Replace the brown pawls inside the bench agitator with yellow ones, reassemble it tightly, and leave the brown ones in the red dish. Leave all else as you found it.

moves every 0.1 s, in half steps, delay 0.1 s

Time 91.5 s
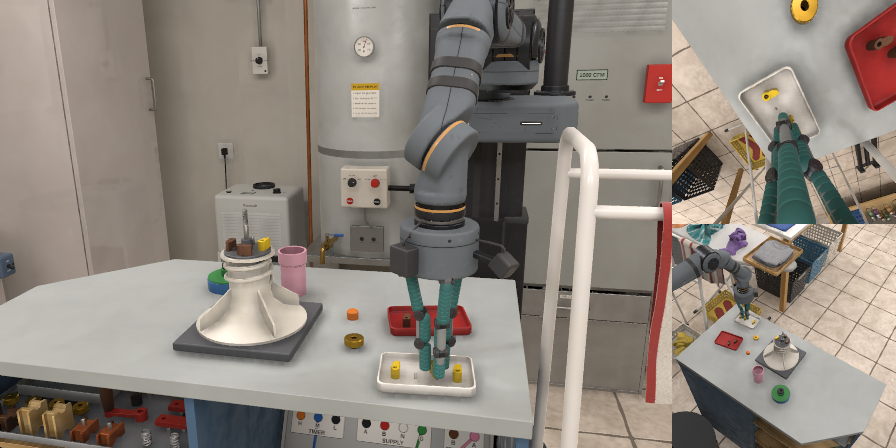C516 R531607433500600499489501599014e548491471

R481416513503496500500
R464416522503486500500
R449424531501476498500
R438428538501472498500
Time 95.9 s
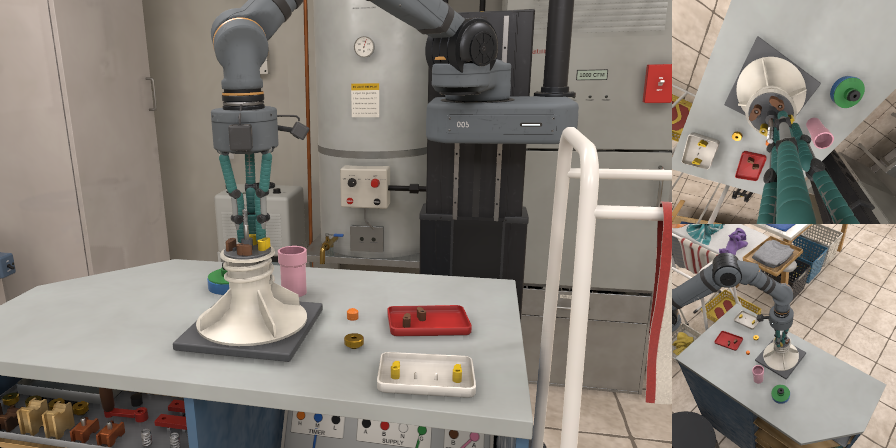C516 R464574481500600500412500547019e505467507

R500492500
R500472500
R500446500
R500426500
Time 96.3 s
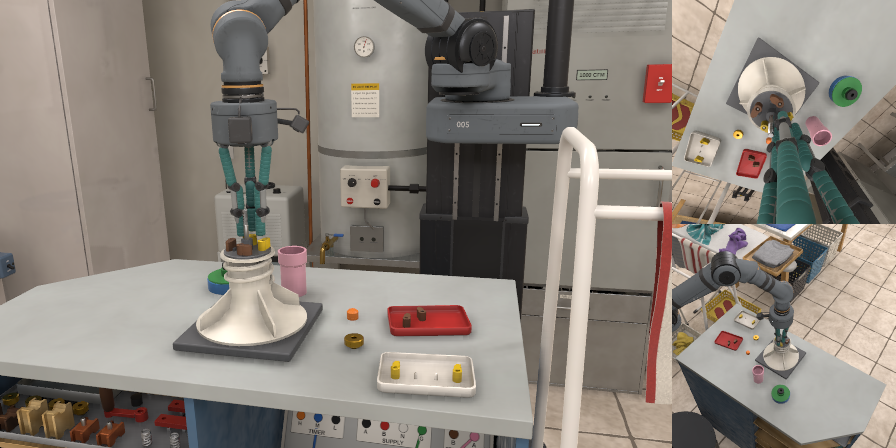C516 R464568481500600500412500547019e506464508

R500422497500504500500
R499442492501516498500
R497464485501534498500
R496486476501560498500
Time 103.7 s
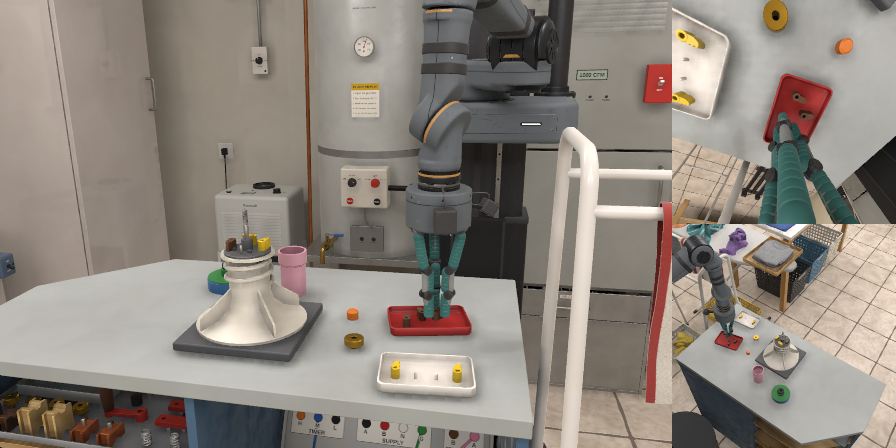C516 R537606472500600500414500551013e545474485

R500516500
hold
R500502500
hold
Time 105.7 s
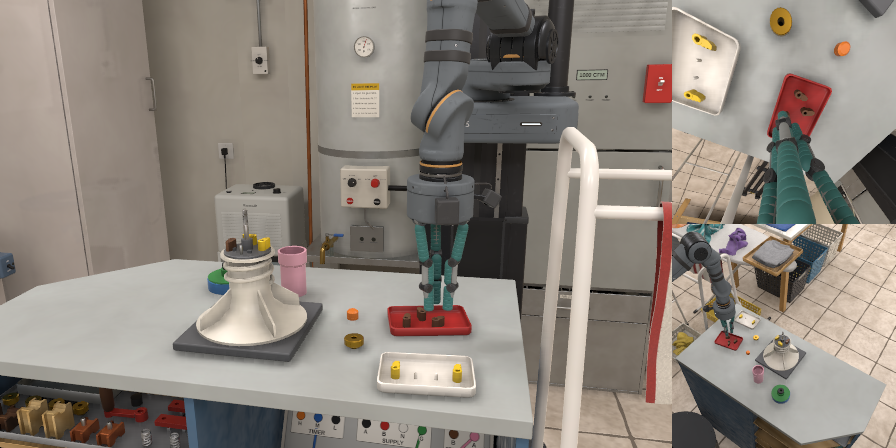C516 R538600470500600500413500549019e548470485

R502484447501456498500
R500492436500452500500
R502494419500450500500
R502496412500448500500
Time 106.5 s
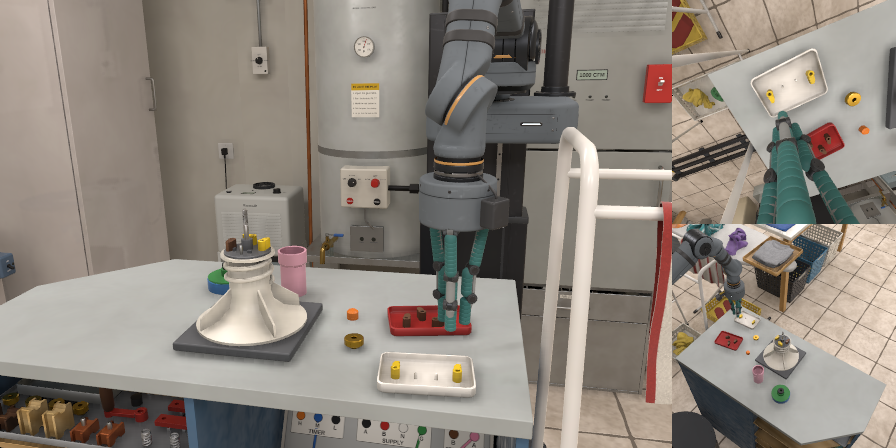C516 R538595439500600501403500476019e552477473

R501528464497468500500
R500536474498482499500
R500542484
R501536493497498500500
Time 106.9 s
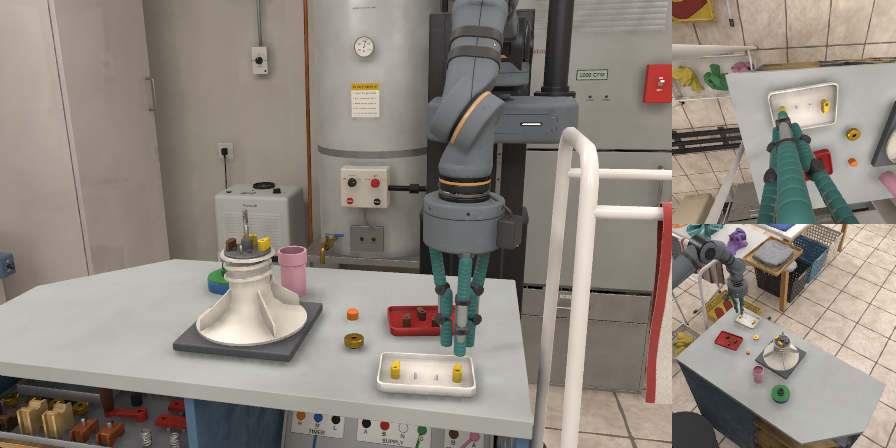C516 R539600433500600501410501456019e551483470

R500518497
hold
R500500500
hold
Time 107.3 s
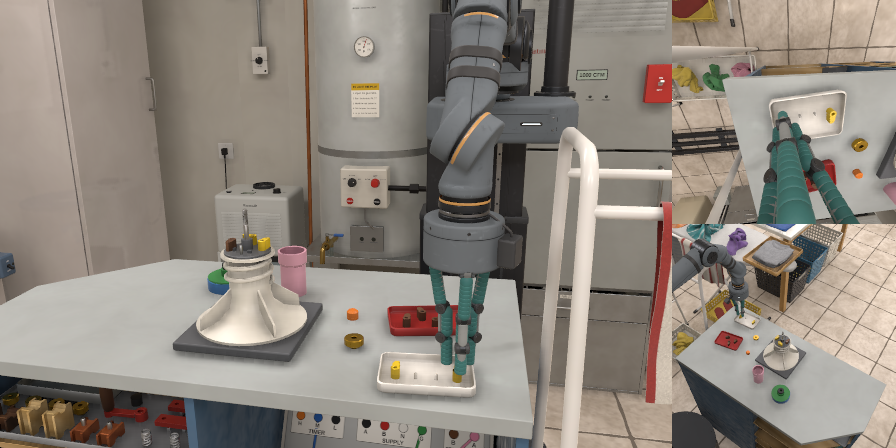C516 R539605432500600500411500455019e551487469

R500502500
R500506500
R500508500
R500508500
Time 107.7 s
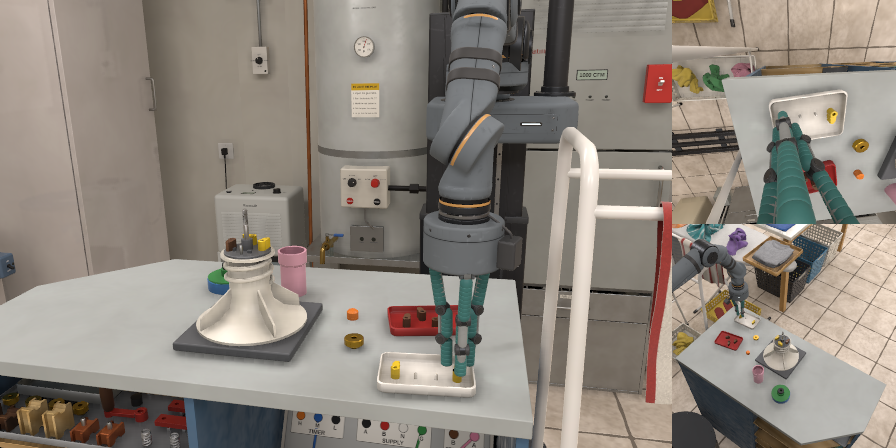C516 R539606432500600500411500455019e551488469

R498506499500496500500
R498504499500482500500
R498502499500472500500
R499500502500468500500
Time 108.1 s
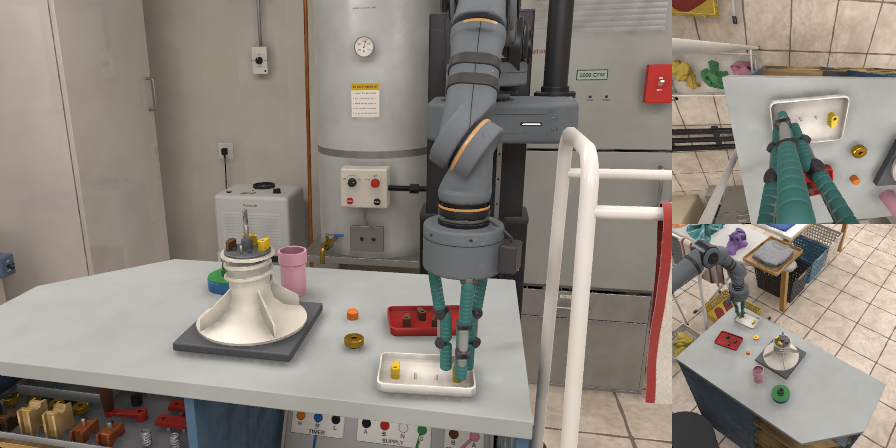C516 R538607431500600500415500447019e550489469

R499500502500468500500
R500500500500470500500
R500500500500470500500
R497500500500468500500
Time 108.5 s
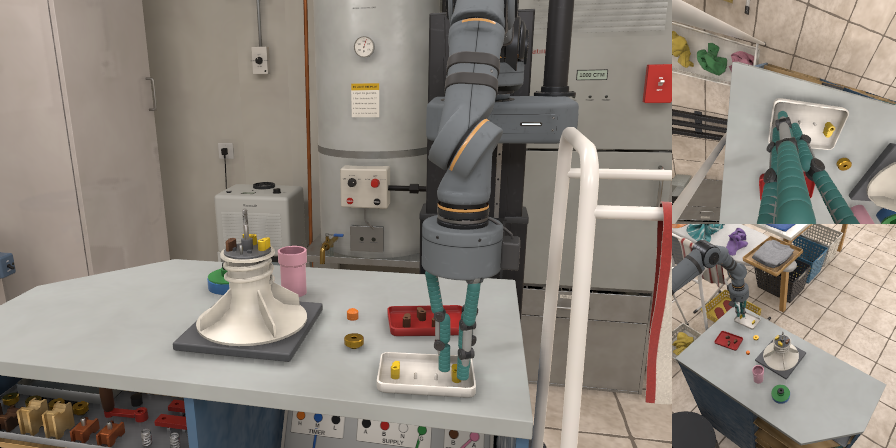C516 R538607432500600500430500429019e550489469

R497502500500478500500
R500504500500506500500
R500506500500528500500
R500508500500536500500
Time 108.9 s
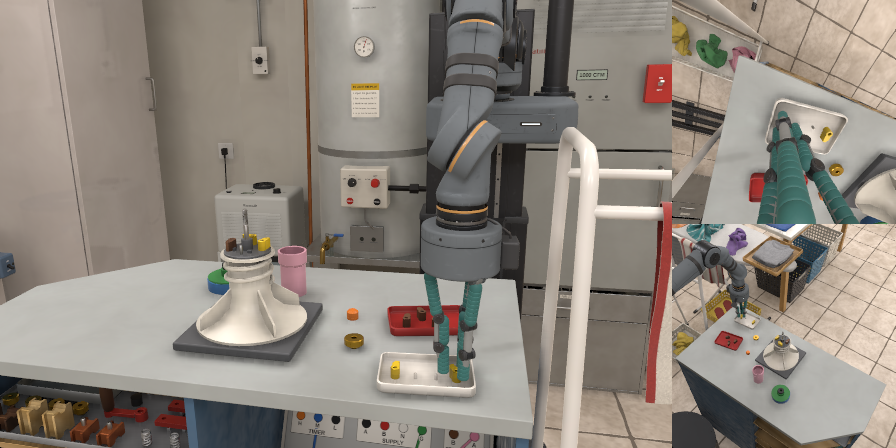C516 R538608432500600500432500427019e549489468

R500506500500532500500
R500502500500518500500
hold
hold
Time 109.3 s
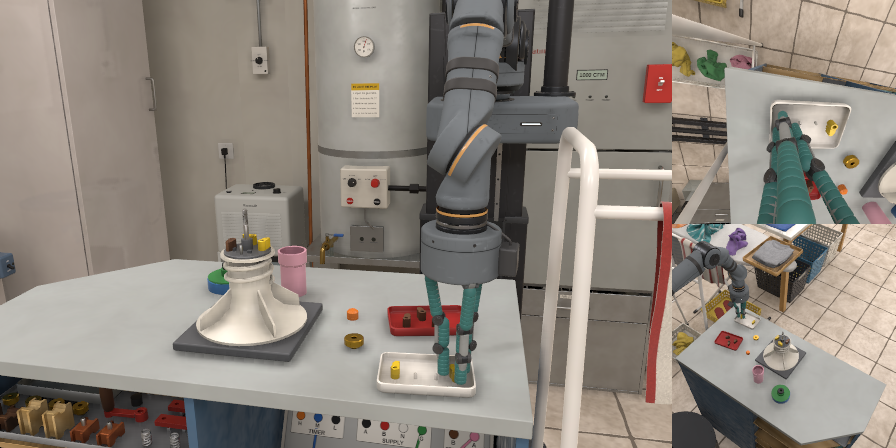C516 R538609432500600500421500438019e549490468

R500500500500498500491
hold
hold
hold
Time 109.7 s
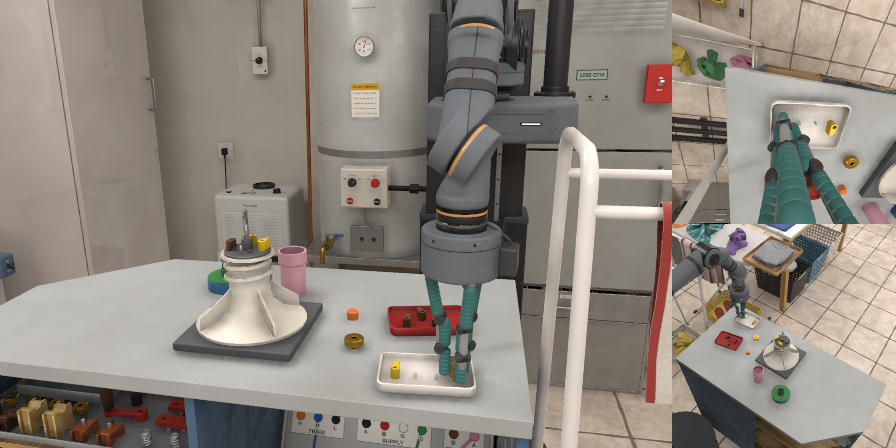C516 R538609432500600500422500437015e549490468

hold
R500500500500500500495
R500494500
R500478500
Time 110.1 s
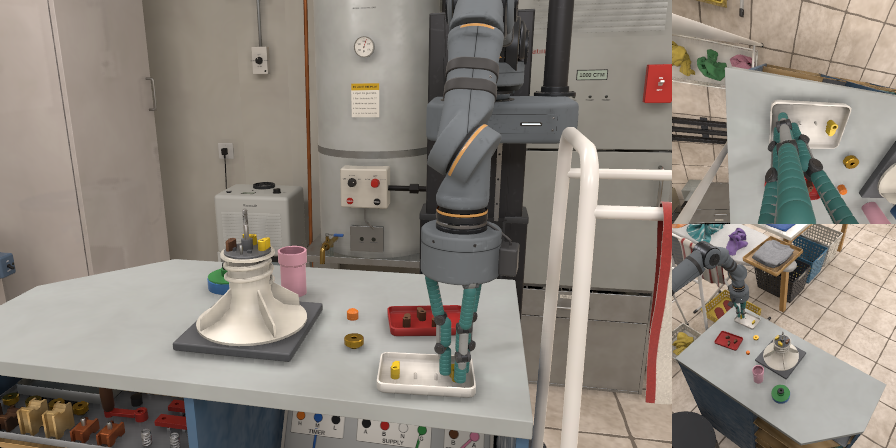C516 R538608432500600500422500437014e549490468

R499456502
R492432506
R479418514500510500500
R460420524501534498500
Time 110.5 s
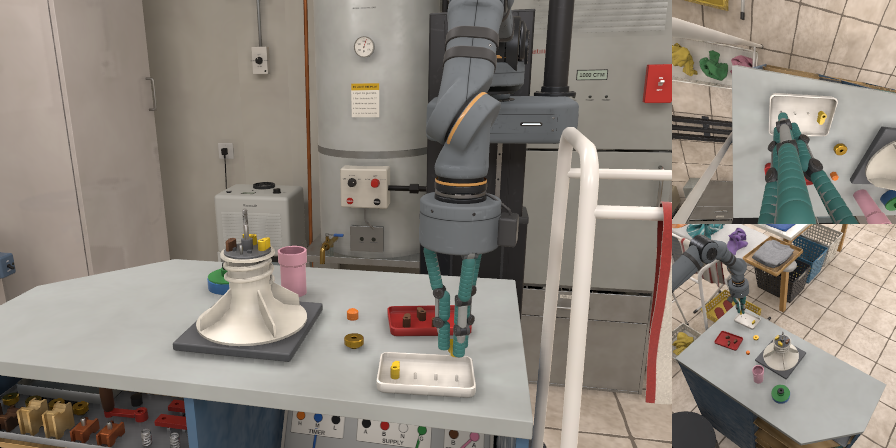C516 R536595433500600499420499440014e549478472

R445426533503554500500
R433432538503564500500
R429436540501566498500
R428440544501566498500
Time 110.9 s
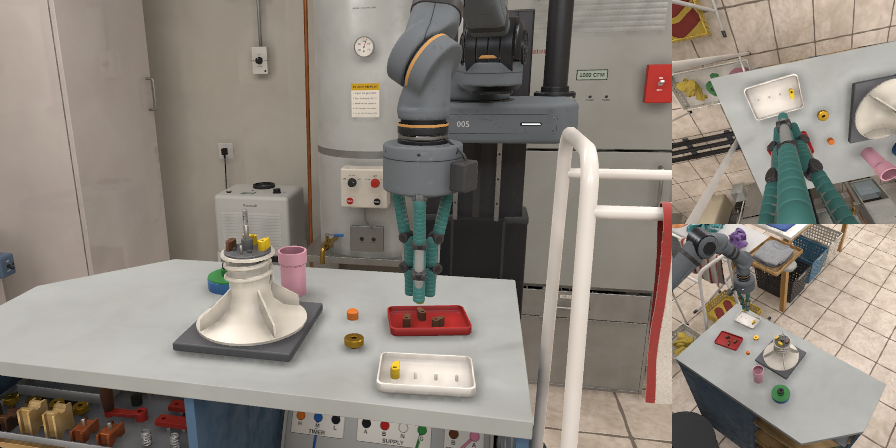C516 R522579441500600499402500481013e542467481

R426438543502566501500e473470540
R428438542502566501500e474474538
R429438543502566501500e471474539
R426440543501566498500e468480539
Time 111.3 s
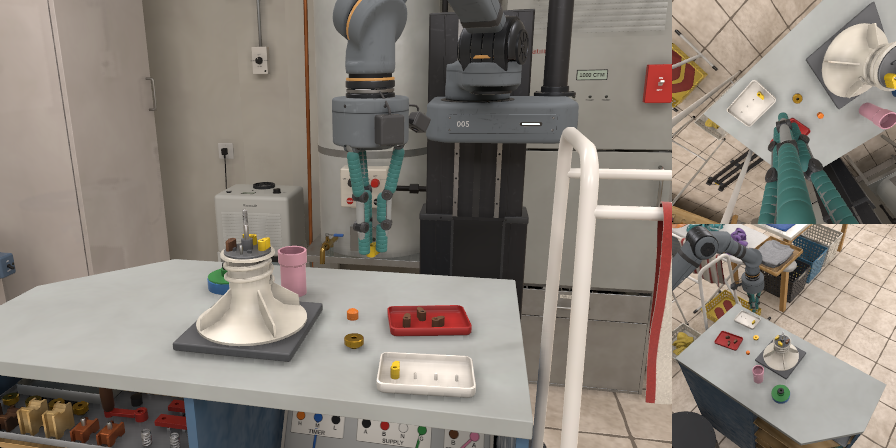C516 R508567449500600500403500525013e537461488

R423444541501566498500
R420452541500566500500
R414460539502564501500
R409470539500564500500
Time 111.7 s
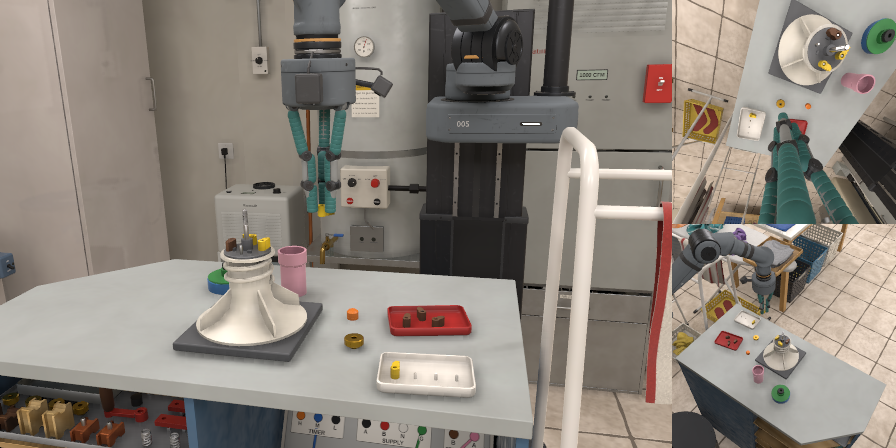C516 R491555458500600500428500569013e530458496

R406482537500564500500
R403492534500566500500
R411500531500562500500
R429512524499556502500
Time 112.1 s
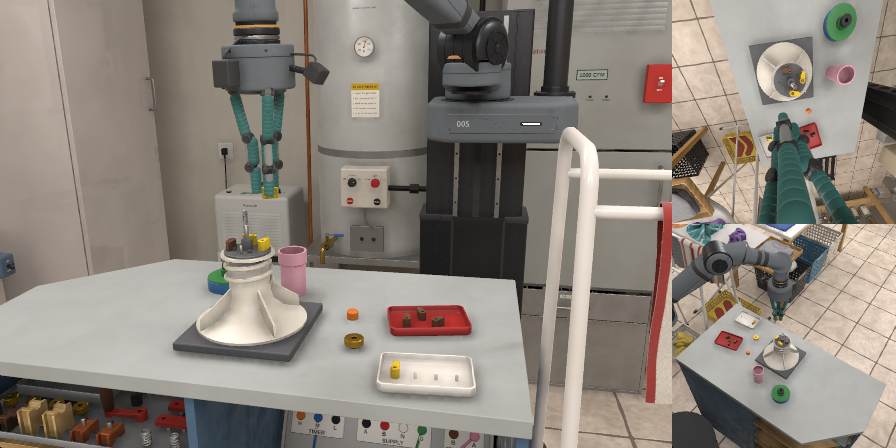C516 R470551466501600500470500595013e516462501

R452530515500546503500
R477558507500524503500
R493574499
R500570497
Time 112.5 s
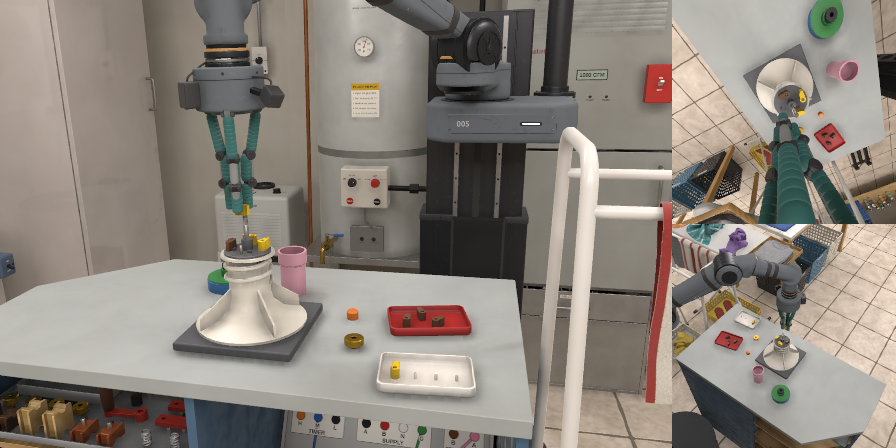C516 R461563469501600501496499600013e507472501

R501552498
R502524501
hold
hold
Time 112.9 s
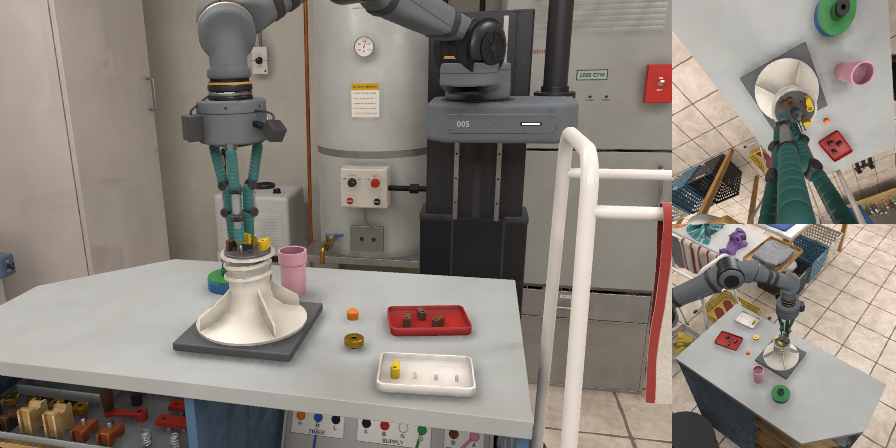C516 R461570469500600500496500600013e506475500

hold
hold
R498504499
R500508500
R500508500
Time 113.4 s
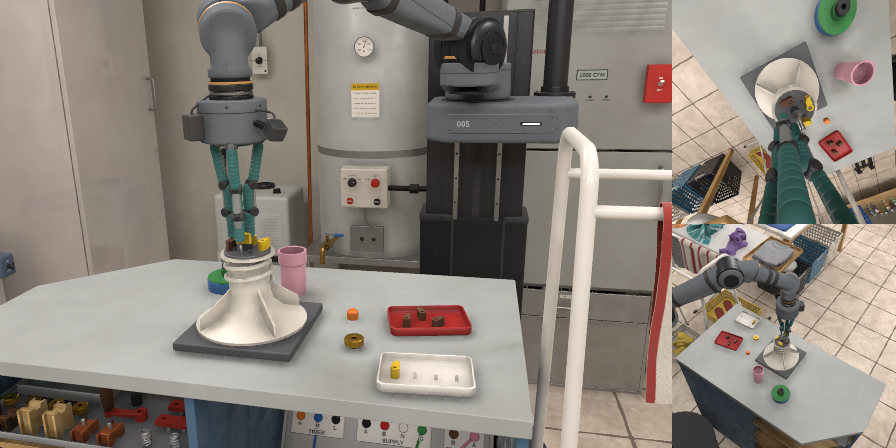C516 R461570469500600500496500600013e506475500

R501508498
R500508500
R500510500
R500510500
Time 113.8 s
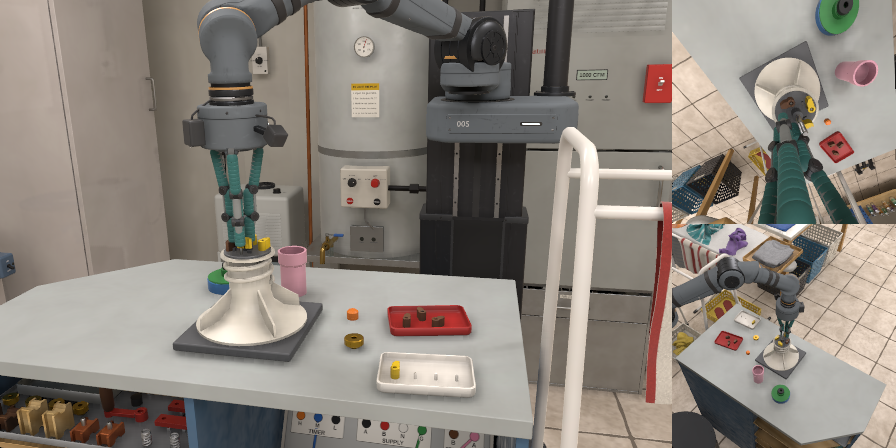C516 R461572469500600500496500600013e506476500

R500510500
R500510500
R500508500
R500504500
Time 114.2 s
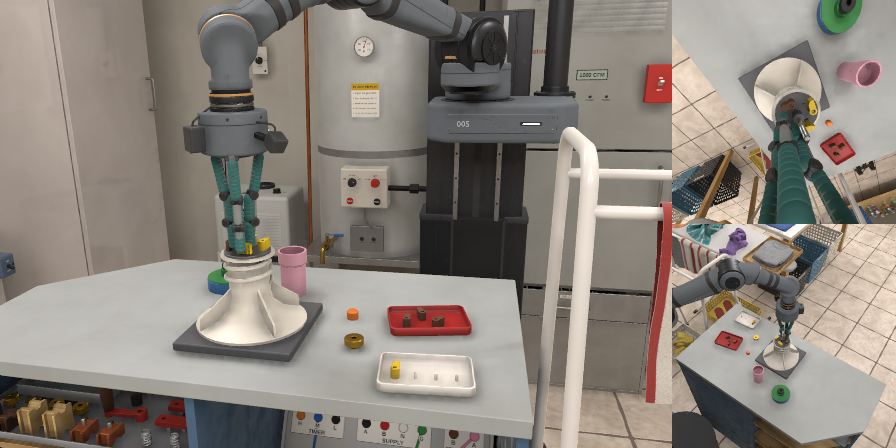C516 R461574469500600500496500600013e506477500

R500502500
hold
hold
R500502500500500500510
R500502500500500500505
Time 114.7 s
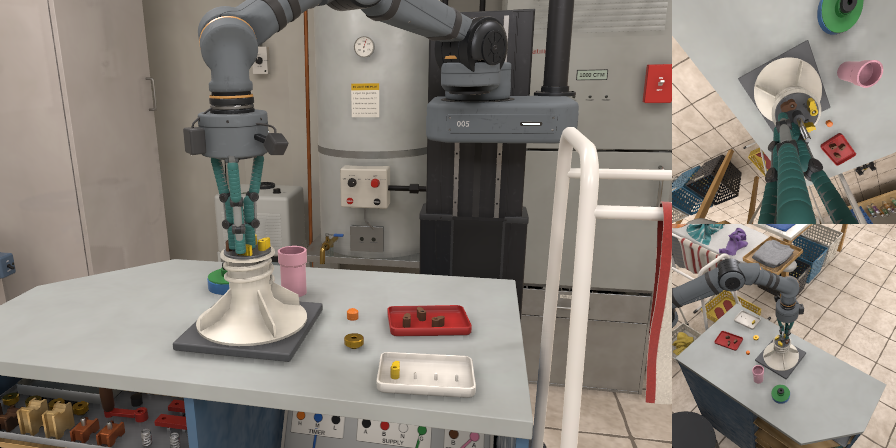C516 R461574469500600500496500600013e506478500

hold
hold
R500492500
R500472500
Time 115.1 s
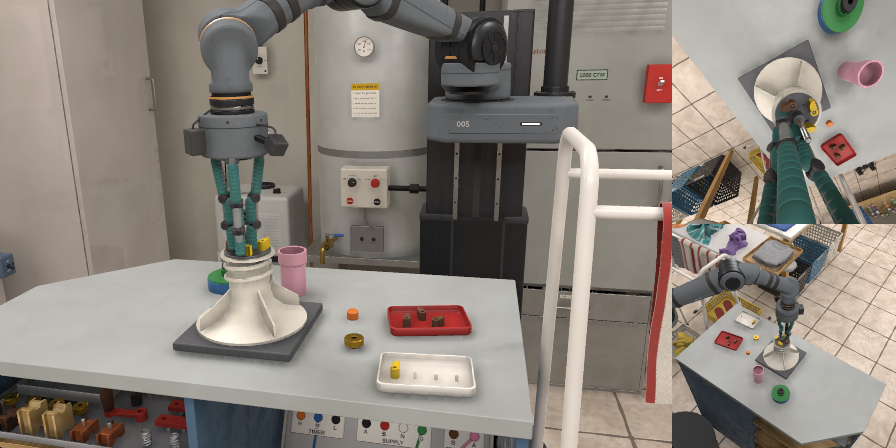C516 R462575469500600500496500600019e506478500

R500448500
R500428500
R499422502500502500500
R498438506501508498500
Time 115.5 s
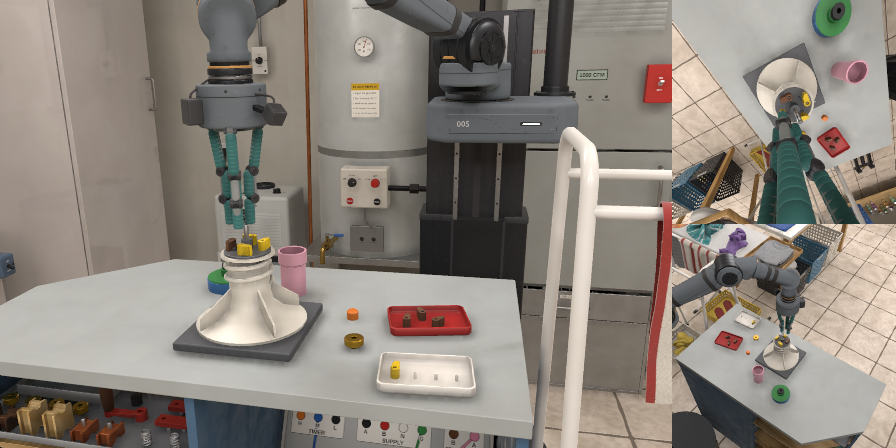C516 R461560469499600500496500600019e508470502

R497462507501526498500
R494484508500554500500
R492494509500576500500
R494498511498582499500
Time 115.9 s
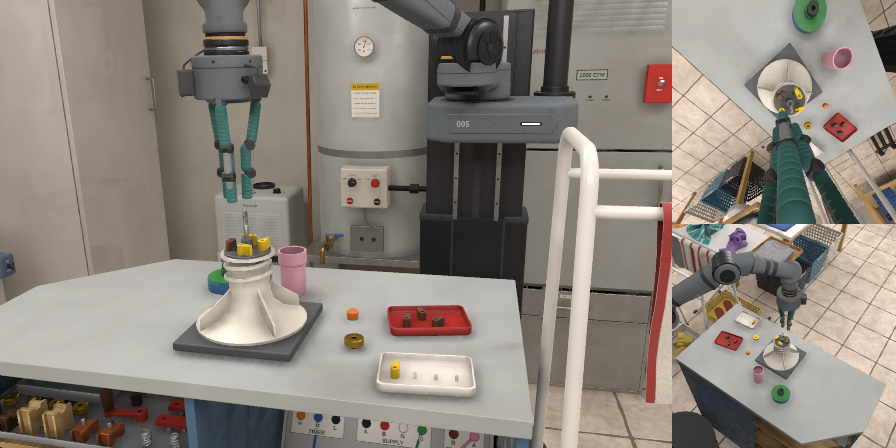C516 R460554470500600500533500594019e508469503

R493500512500584500500
R491500514500584500500
R491502514500584500500e500518503
R491502514500584500500
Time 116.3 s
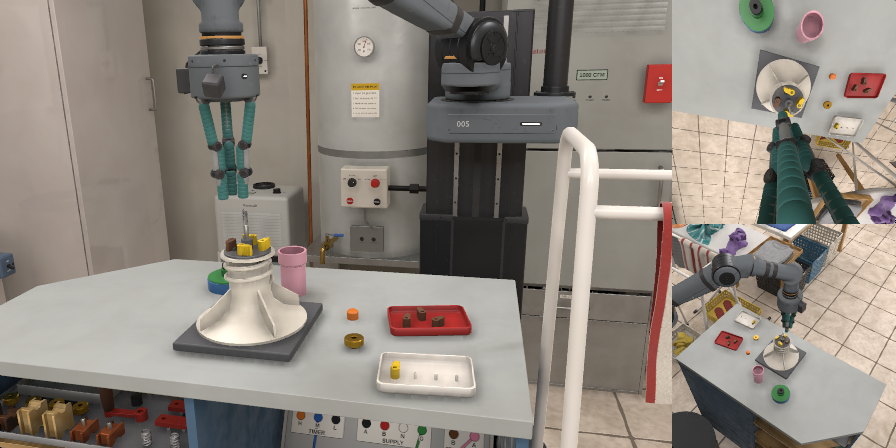C516 R458554473500600500578500562019e508470504

R492506509500580500500
R494510508500568500500
R495526509500550500500
R496548505500526500500
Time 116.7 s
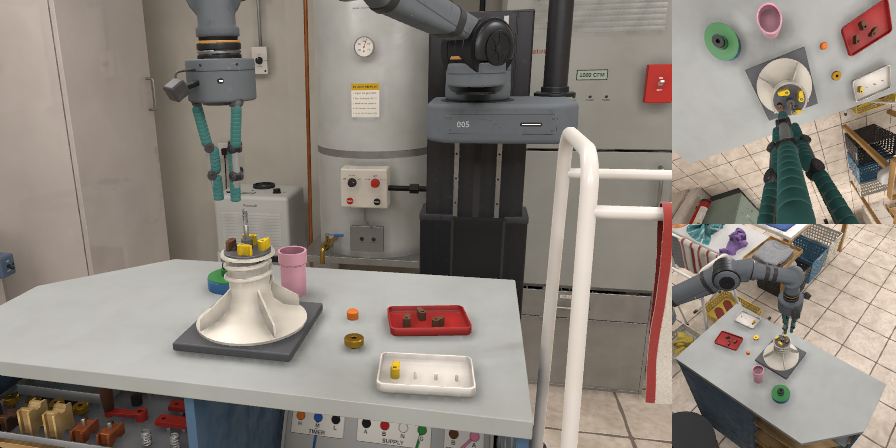C516 R457556475500600500599500511019e507474505

R500564500
R500564500
R500550500
R500524500
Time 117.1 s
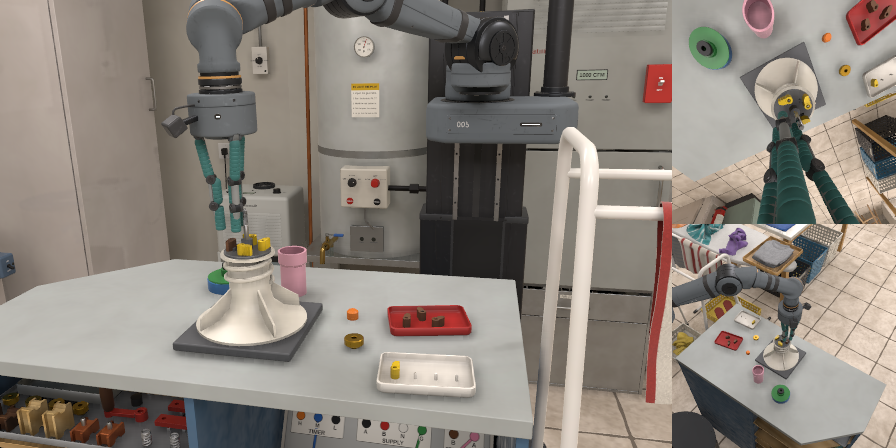C516 R457569475501600500600499504019e506480504

hold
hold
hold
hold
R500502500
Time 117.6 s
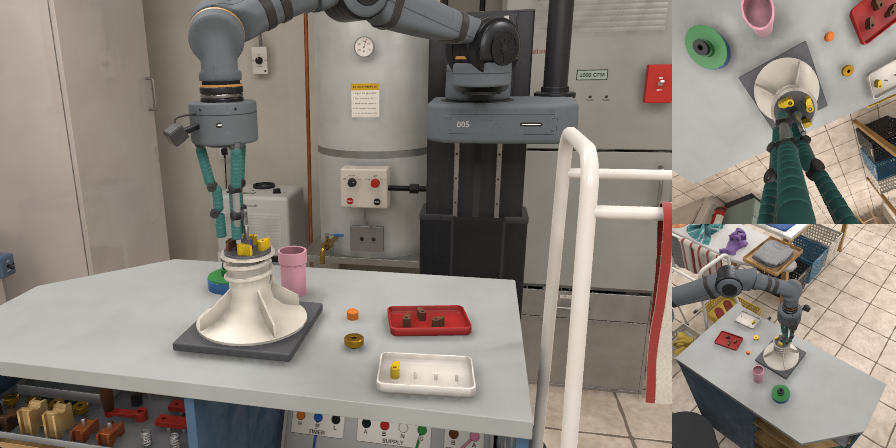C516 R457571475500600500600500505019e506482504

R500504500
R500504500
R498504499
R498504499
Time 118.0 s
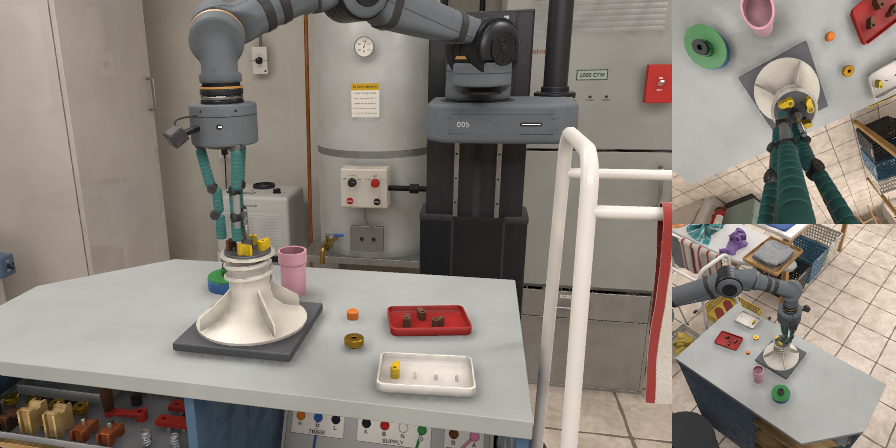C516 R457572475500600500600500505019e506482503

R500506500
R500508500
R500508500
R500508500
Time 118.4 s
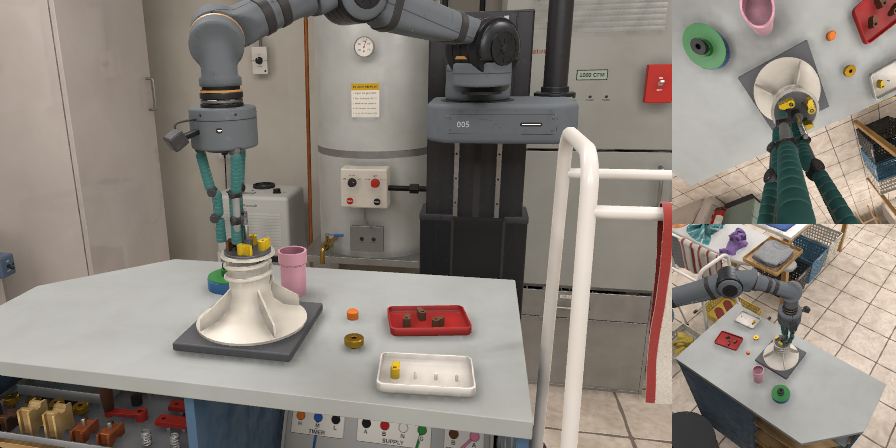C516 R457573475500600500600500505019e506483503

R500508500
R500506503
hold
R499500502
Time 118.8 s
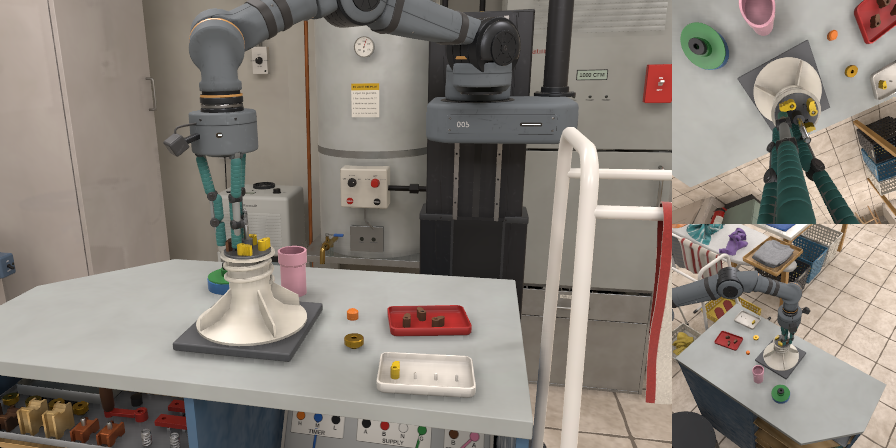C516 R457575476500600500600500505019e506484503

hold
hold
R500500500500500500491
hold
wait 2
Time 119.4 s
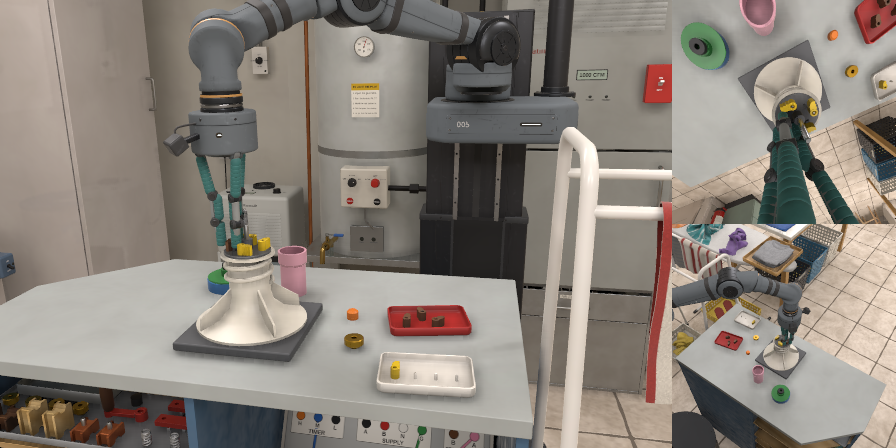C516 R456575476500600500600500505015e506484504

hold
R500500500500500500495
R500498500
R500490500
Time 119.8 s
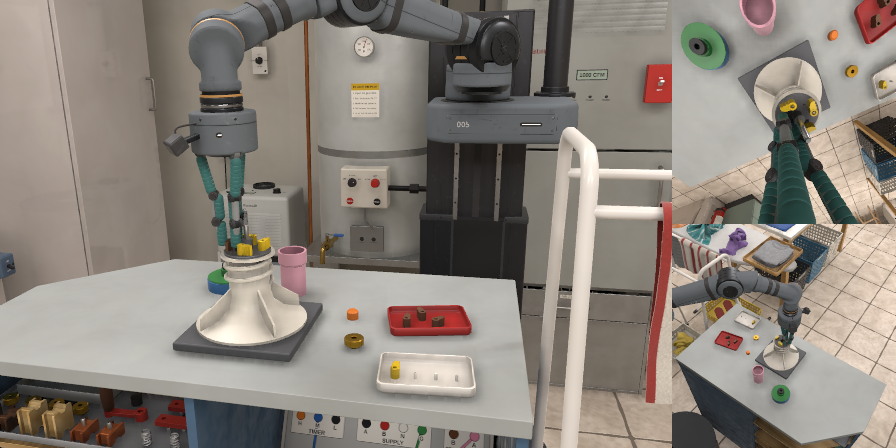C516 R457575476500600500600500505014e506484504

R500478500
R500456500
R500434500
R502420501
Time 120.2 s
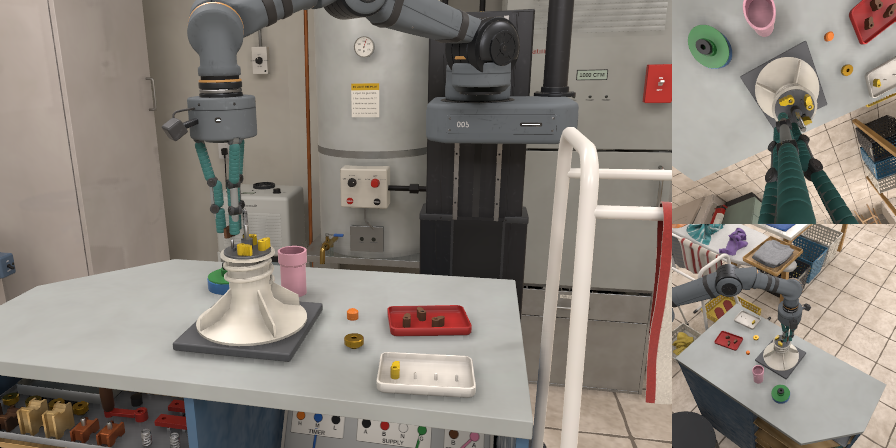C516 R456567476500600500600500505014e506481504

R507416501
R528436500501486498500
R553466502501468498500
R581488502500454500500
